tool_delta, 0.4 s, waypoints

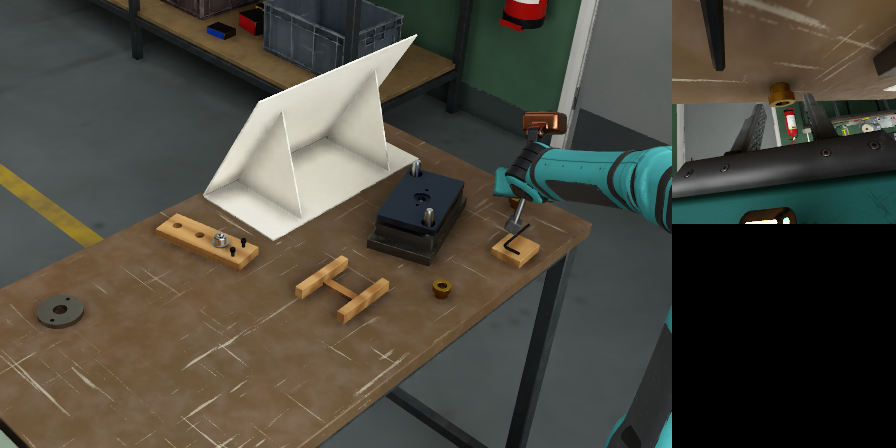R 408 979 1517, 9 67 74, -99 0 12, 48. Camera 1831, 3 58 82, 100 -6 0

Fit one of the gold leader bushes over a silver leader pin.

R502500502
